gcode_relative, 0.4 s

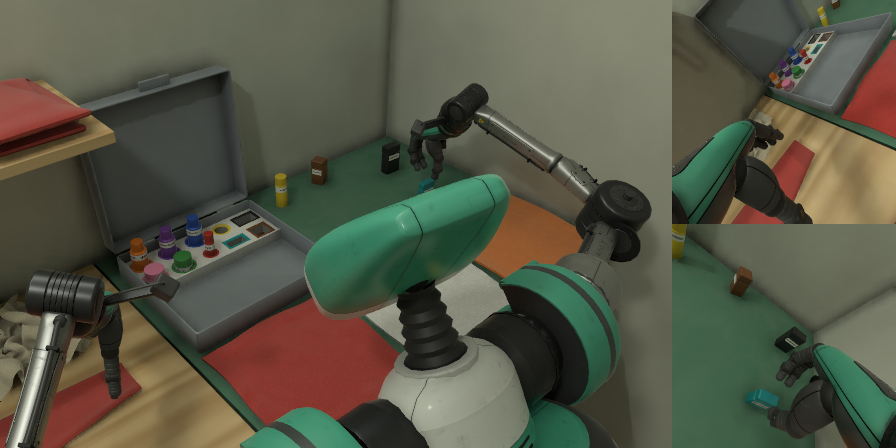R 641 -499 75, -1 -11 -99, 99 -16 1, 34, tips 15 22 124, 24 71 125, 6 71 125, -10 40 66, -21 39 59. L 491 273 131, -1 0 -100, -92 40 1, 96, tips 15 12 123, 21 -106 124, 4 -106 125, -13 -107 122, -28 -104 102. Base. Camera -194 457 789, 63 -53 -56, -64 -77 0

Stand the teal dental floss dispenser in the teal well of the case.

T1 G91 G1 X0.5 Y0.0 Z-23.3 A0.1 B0.5 C-0.5 S33.8
